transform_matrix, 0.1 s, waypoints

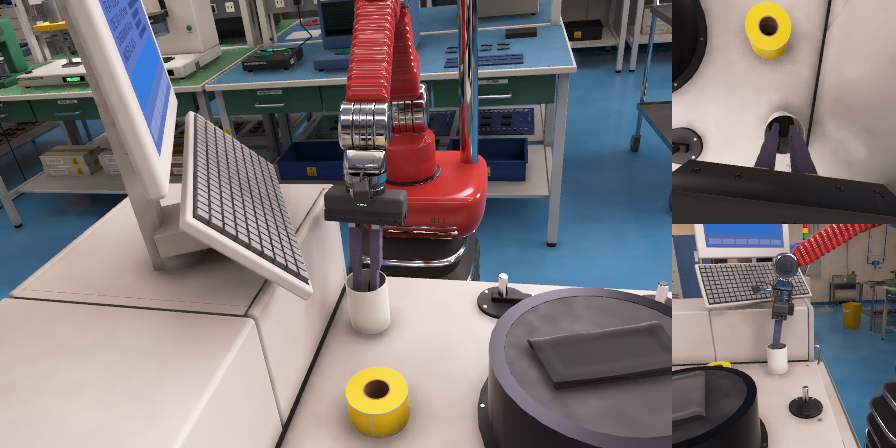R 654 34 94, 16 -6 -99, 0 -100 6, 18. Camera 1410 266 664, -82 -29 -49, -27 96 -13
matrix: 0.988 -0.003 0.156 0.654 0.007 -0.998 -0.061 0.034 0.156 0.061 -0.986 0.094; gripper: 0.018

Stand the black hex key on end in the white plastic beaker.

matrix: 0.987 -0.004 0.164 0.651 0.007 -0.998 -0.065 0.033 0.163 0.065 -0.984 0.118
